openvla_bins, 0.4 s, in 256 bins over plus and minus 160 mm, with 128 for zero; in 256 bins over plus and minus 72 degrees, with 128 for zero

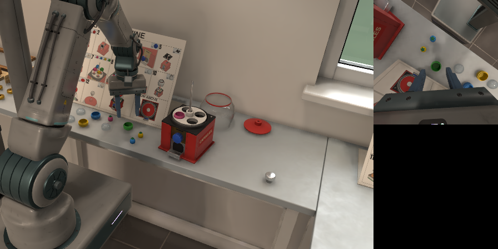R -189 -39 1206, -5 87 49, -96 9 -26, 48. Base. Camera 718, 7 -83 -56

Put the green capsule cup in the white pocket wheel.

127 132 131 128 128 128 112 128 128 128
